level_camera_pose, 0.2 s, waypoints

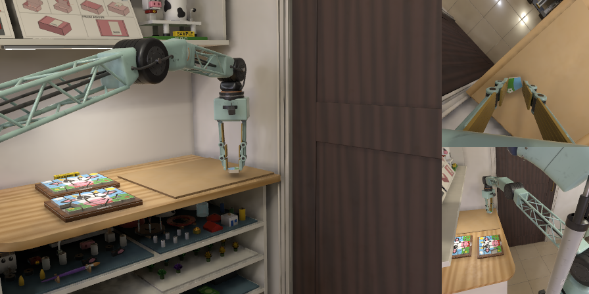R 34 366 1631, 0 100 0, -98 0 18, 43. Base. Camera 425, -1 18 98, 100 3 0
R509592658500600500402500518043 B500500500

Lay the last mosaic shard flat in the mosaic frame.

R496589648500600500404500528033
